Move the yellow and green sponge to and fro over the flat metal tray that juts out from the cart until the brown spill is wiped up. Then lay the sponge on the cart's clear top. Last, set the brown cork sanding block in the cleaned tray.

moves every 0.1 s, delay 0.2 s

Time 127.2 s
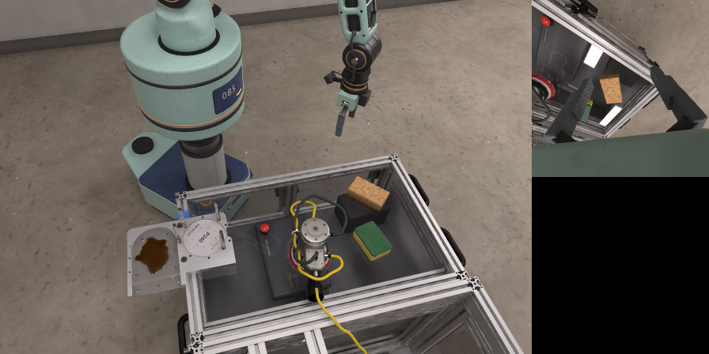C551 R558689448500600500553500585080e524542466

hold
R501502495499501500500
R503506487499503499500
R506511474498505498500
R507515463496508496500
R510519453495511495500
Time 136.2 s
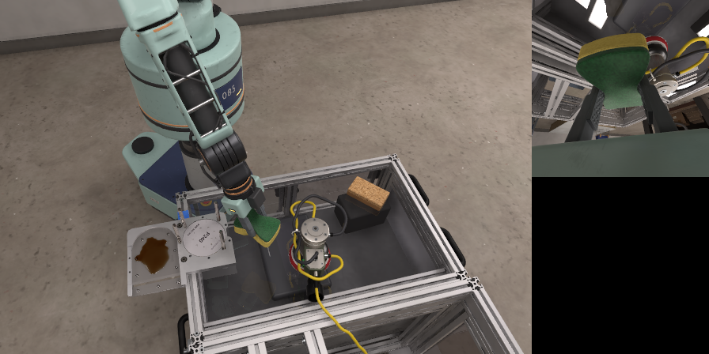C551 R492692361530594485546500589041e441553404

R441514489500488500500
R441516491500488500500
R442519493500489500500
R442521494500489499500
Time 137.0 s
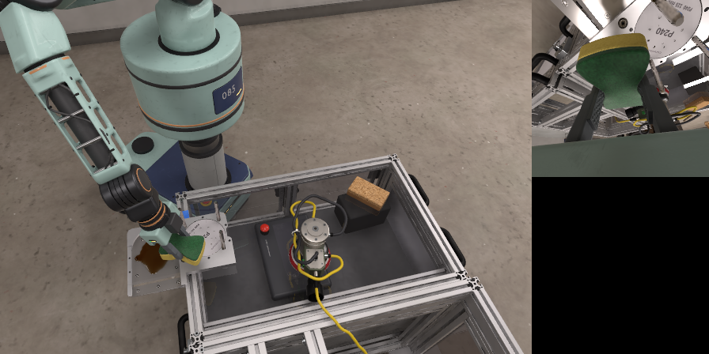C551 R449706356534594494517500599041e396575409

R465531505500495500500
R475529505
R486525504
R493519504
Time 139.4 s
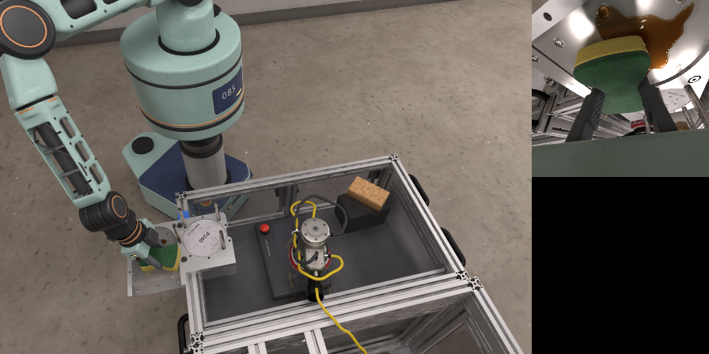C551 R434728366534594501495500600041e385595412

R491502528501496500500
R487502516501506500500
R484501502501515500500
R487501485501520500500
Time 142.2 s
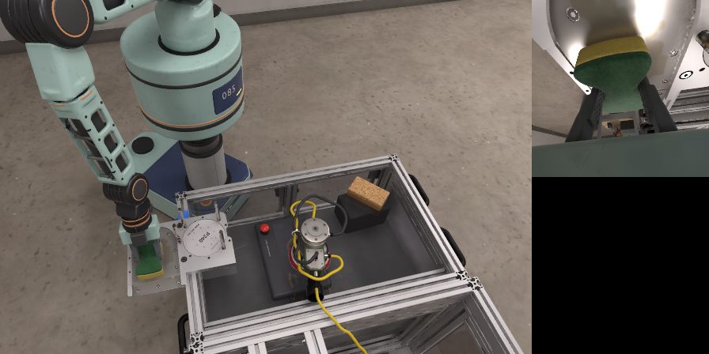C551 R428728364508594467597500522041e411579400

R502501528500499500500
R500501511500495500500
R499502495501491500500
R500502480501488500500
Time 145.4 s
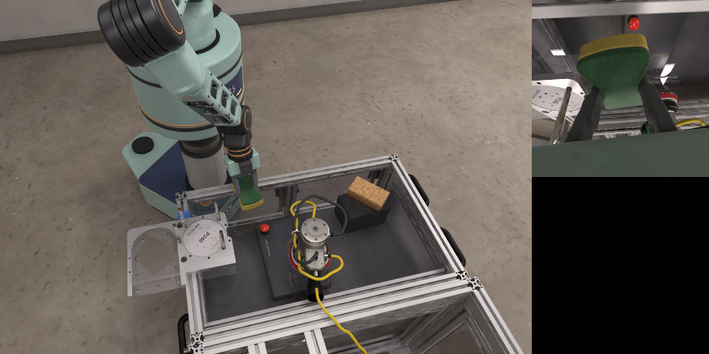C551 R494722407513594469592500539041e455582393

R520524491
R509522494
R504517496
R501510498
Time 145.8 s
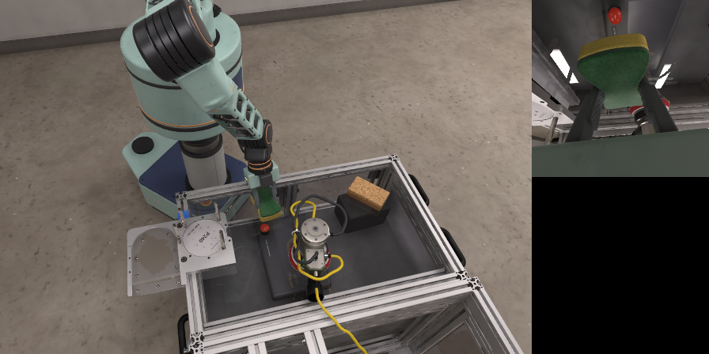C551 R503731403513594469592500539041e464590393

hold
hold
hold
hold
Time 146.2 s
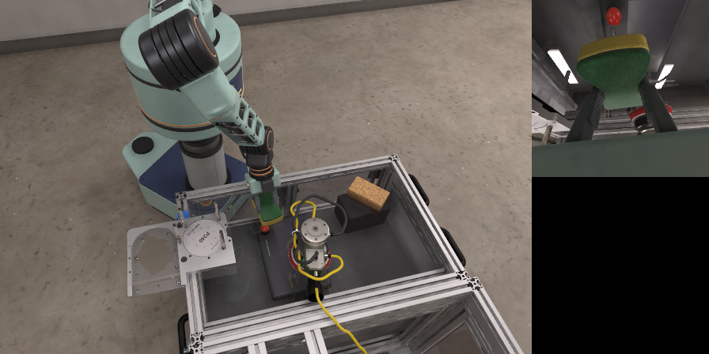C551 R503733403513594469592500539041e464592393

hold
R500500500
hold
hold
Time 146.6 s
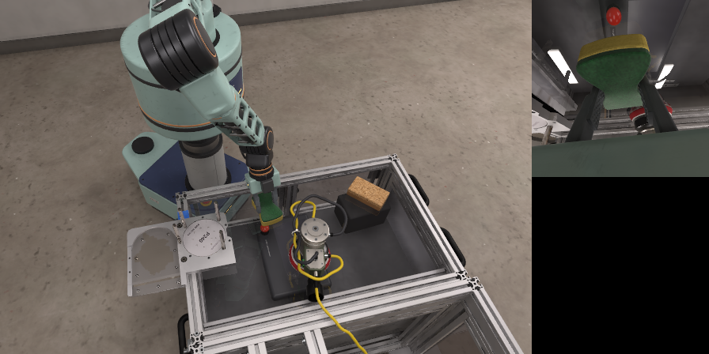C551 R503733403513594469592500539041e464592393

R500500500500500500539
hold
hold
hold
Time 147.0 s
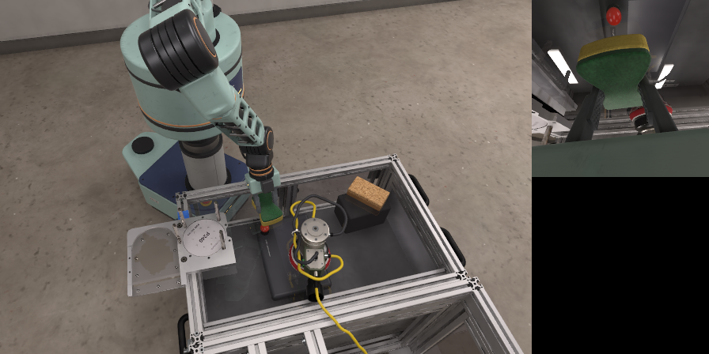C551 R503733403513594469592500539041e464592393

hold
hold
hold
hold
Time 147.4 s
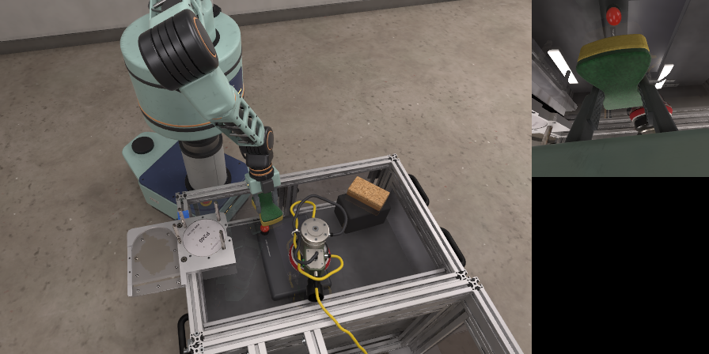C551 R503733403513594469592500539055e464592393

hold
hold
R500495502
R499487504
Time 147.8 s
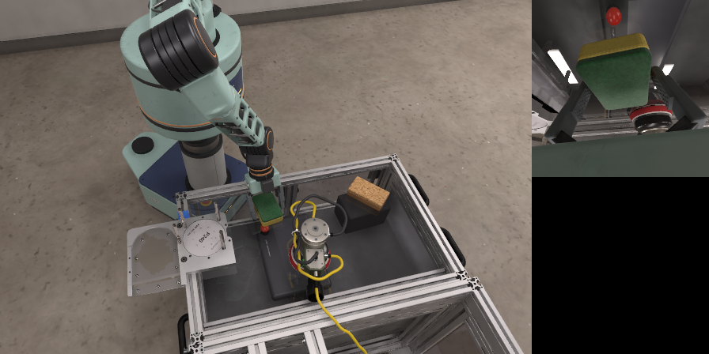C551 R503734403513594469592500539080e464592393

R499480507e495483501
R502477508e497480502
R511477508500499500500e507480505
R525477508499496500500
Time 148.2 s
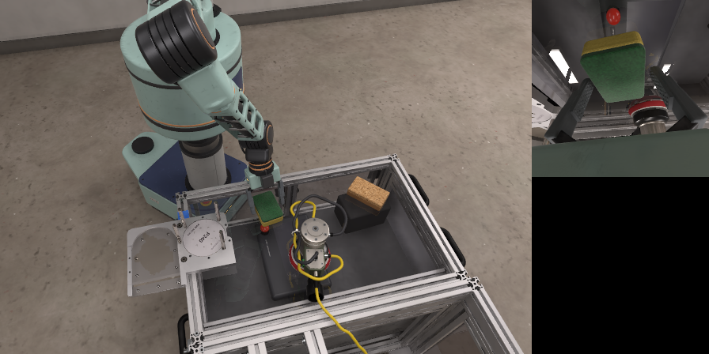C551 R503727405513594469592500539080e463587393

R540479509500493500500
R551482509500490500500
R558487510500487500500e545485518
R561491512500485500500e545490519
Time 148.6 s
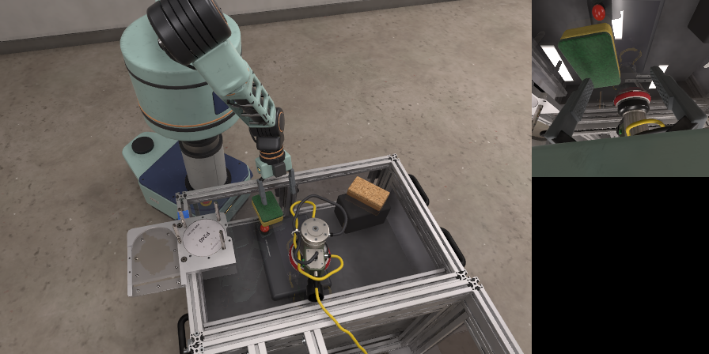C551 R516720408516594470589500546080e474579398

R562495513500485500500e545495520
R562498514500485500500
R561501515500485500500
R561502515500485500500
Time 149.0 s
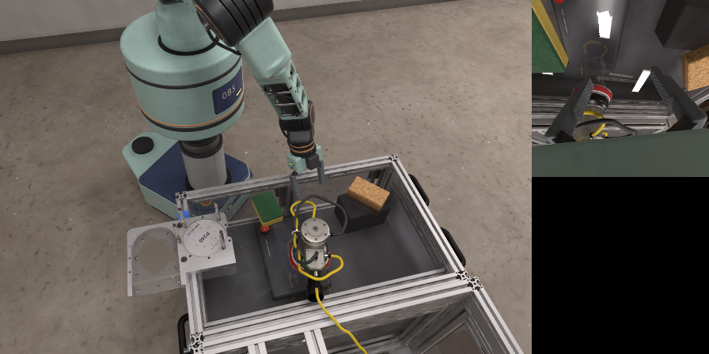C551 R539718412521594473579500562080e492576405

R559503515500486499500e540503526
R557503514500487499500e537505526
R550505512500489500500e534506526
R544505510500492500500e531507525
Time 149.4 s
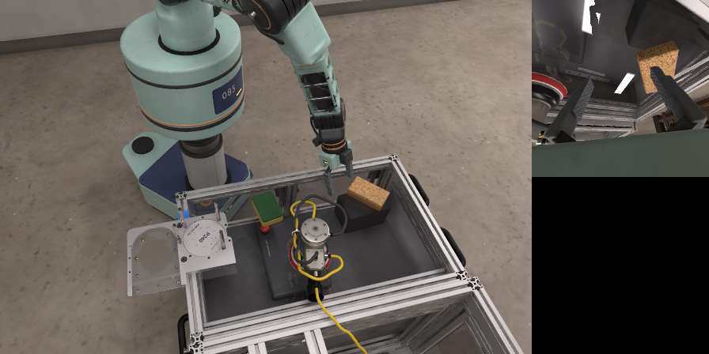C551 R561719418526594478566500575080e508577415

R534507507500495500500
R525508503
R515508500
R508505500
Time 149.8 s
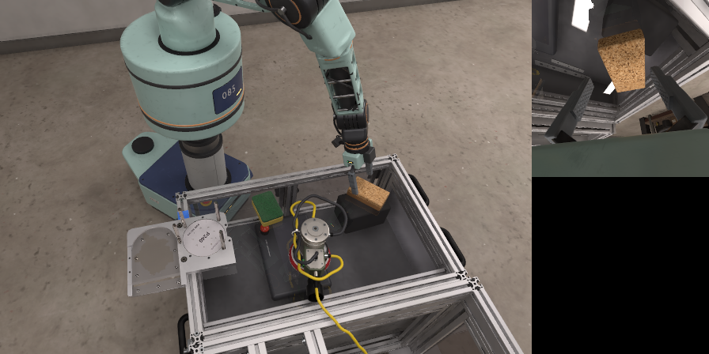C551 R575722420527594480560500580080e518580424

hold
hold
hold
R500506499500499500500
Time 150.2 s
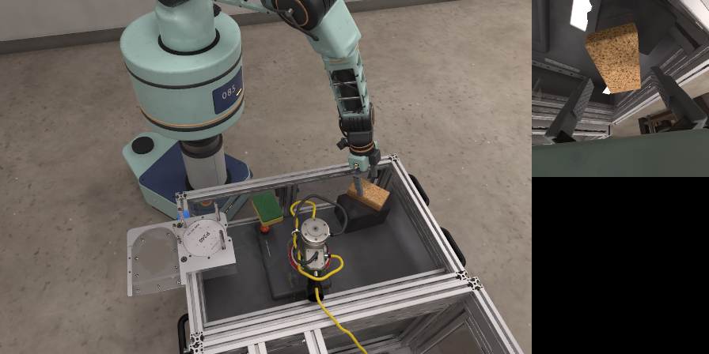C551 R577723420528594480560500580080e520582425

R502513498500498500500
R503518496
R505519496
R505516497
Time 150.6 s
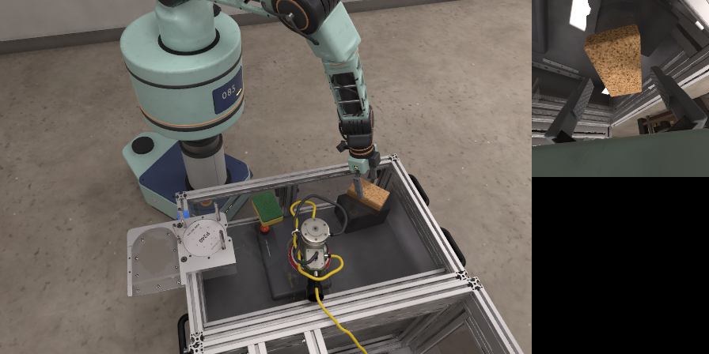C551 R578727419528594480558500581080e521585425

R504513498
hold
R500502499
hold
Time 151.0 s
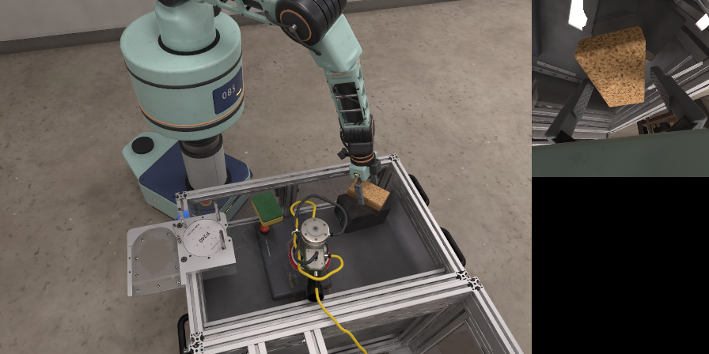C551 R580732418528594480558500581080e522590425

R500500500499500500472
hold
hold
R500499500
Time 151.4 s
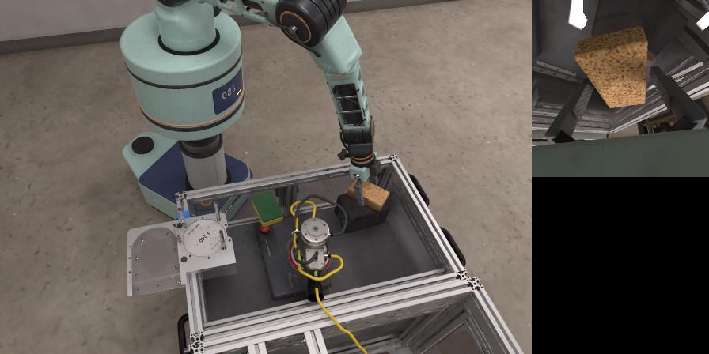C551 R580732418528594479558501581080e522591425

Re497500497
hold
R500498500
R500492500
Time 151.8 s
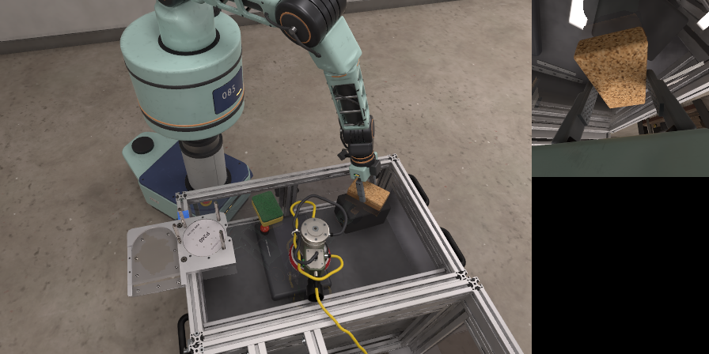C551 R580732418528594479558501581061e522591425

R500485501
R498476502
R496470503
R494468505
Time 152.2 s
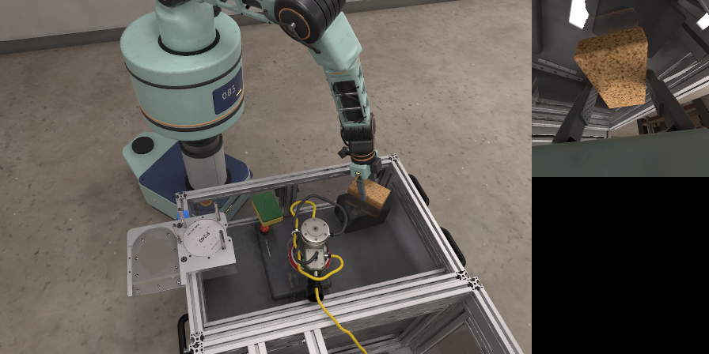C551 R579728418528594479558500581061e521586425

R493471506e492472501
R494476506
R495481504
R497488502
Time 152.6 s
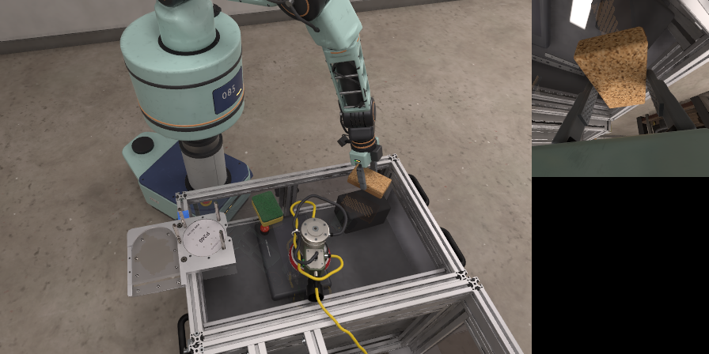C551 R577717420528594479558500581061e519576426

hold
hold
hold
R494491501
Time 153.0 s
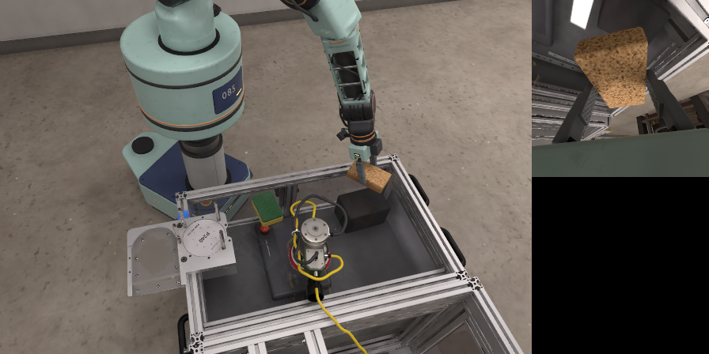C551 R576714421528594480558501581061e518573427

R487483500500501500500
R474475496500502500500
R463474492501504500500
R452474487501505500500e460473479
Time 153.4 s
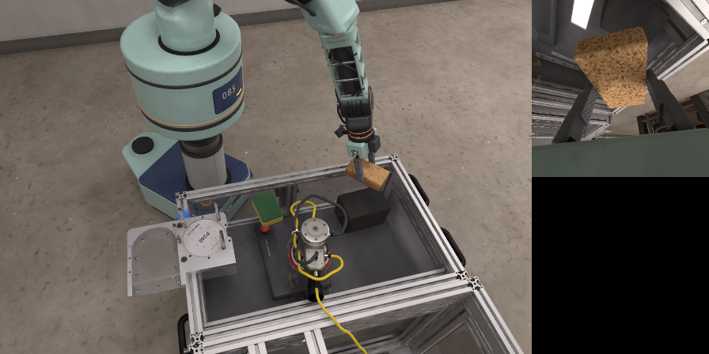C551 R572709421528594479559501581061e515567426

R446476484500506500500
R442479481500506500500
R441482481500506500500
R441484480500507500500e450482482
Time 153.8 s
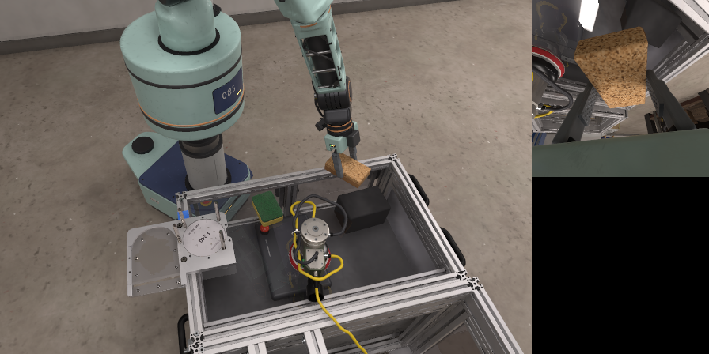C551 R553700415526594478565500576061e499557418

R441485480500508500500e449484483
R440487479500508500500e449485486
R440487479500508500500e449485490
R440489479500508500500e449486493
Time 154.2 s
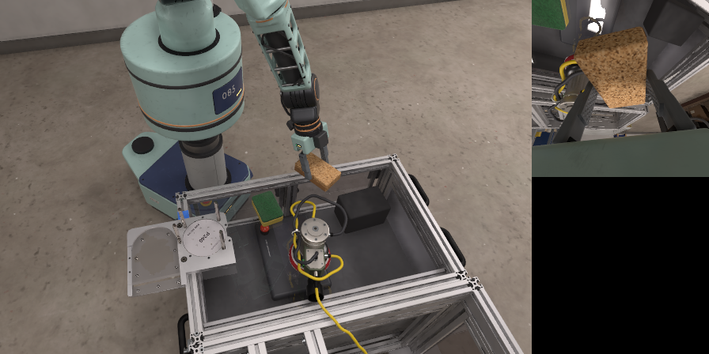C551 R531694408524594475572500570061e480551412

R440489479500508500500e449487495
R440490478500508500500e449487498
R439491478500509501500e450488500
R439492478500509501500
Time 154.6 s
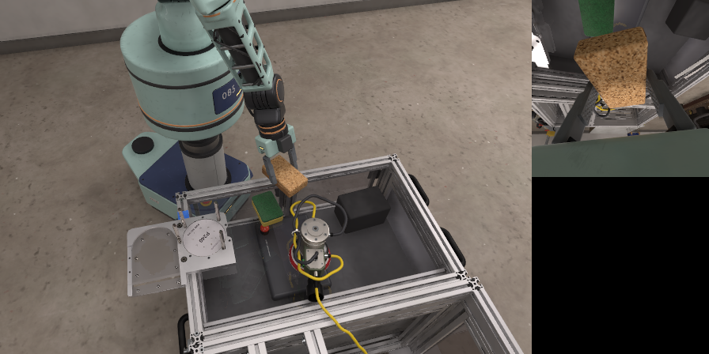C551 R508690400522594473578500562061e460546410

R440493478500509500500
R440494479500508500500
R439495478500508500500
R439496478500508500500
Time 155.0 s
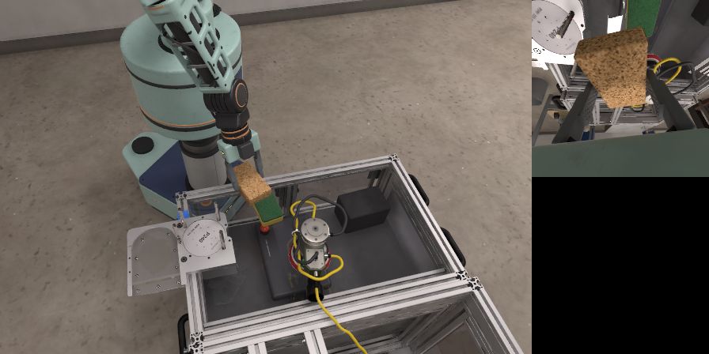C551 R485688392518594471585500553061e442542411

R439498477500509500500
R439500477500509500500e458500510
R440502477500508500500e459503510
R440505476500508500500e462507508
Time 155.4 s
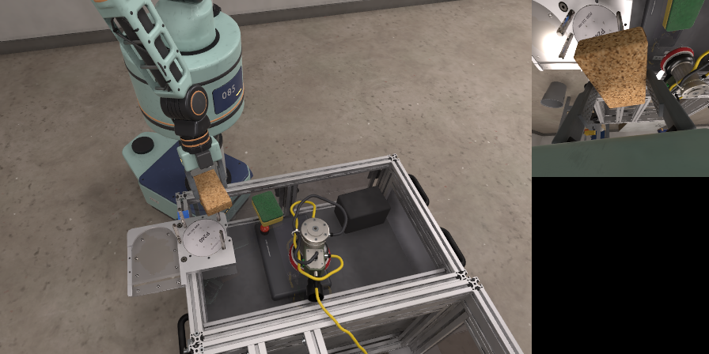C551 R463687383515594469590500543061e426541415

R442509476500507500500e465511505
R444517476500507500500e467518499
R448525476500507500500e467526495
R457536478500507500500
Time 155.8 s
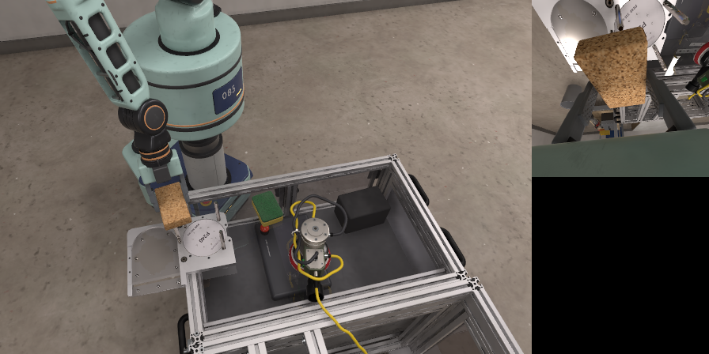C551 R441690374512594468594499534061e412544417

R467545481500507501500
R480551486500506501500
R491551490499505500500
R498546494499503500500
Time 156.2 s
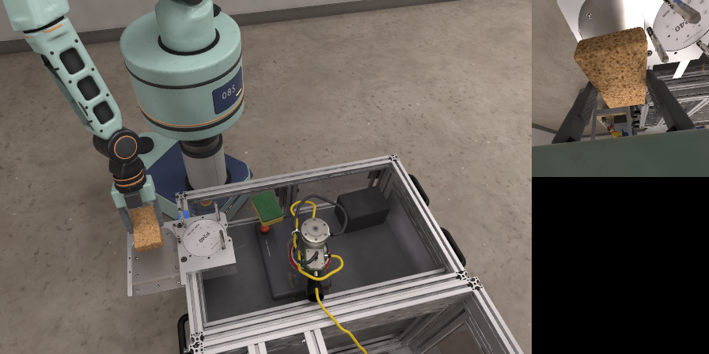C551 R427706367509594468597500526061e403560412

R502539496
R504530497
R503522498
R502514499500501500500
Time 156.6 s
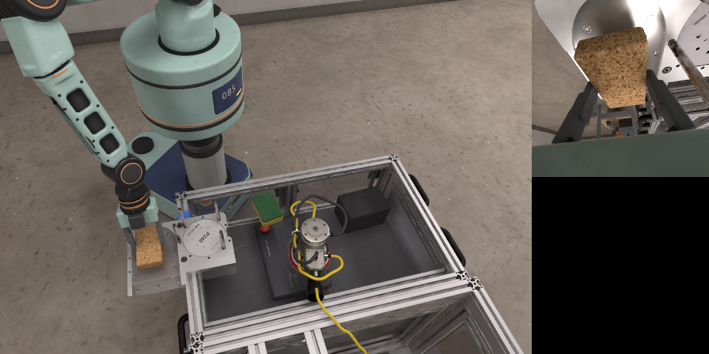C551 R427722365508594467597500524061e400575406

R501508500
R501503500
R500501501
hold
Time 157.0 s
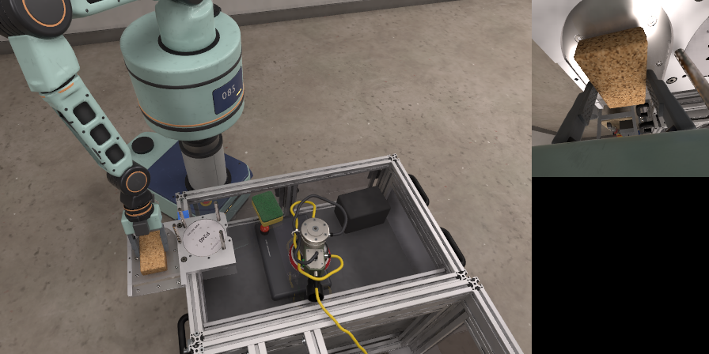C551 R428726365508594467597500523061e400579405

hold
R500500501501500500514
R501500501500500500512
hold
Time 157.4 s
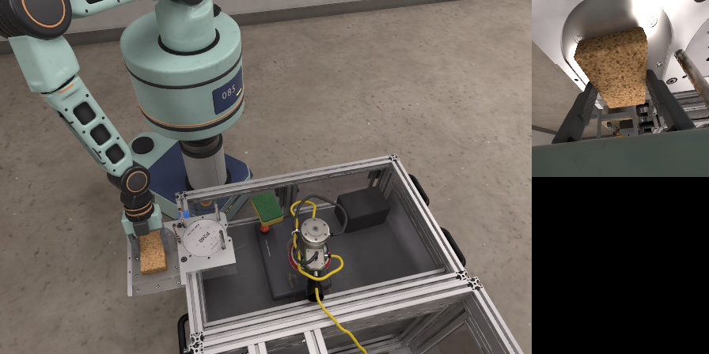C551 R428726365508594466597500523061e400579405

R500500500
hold
hold
R500496502
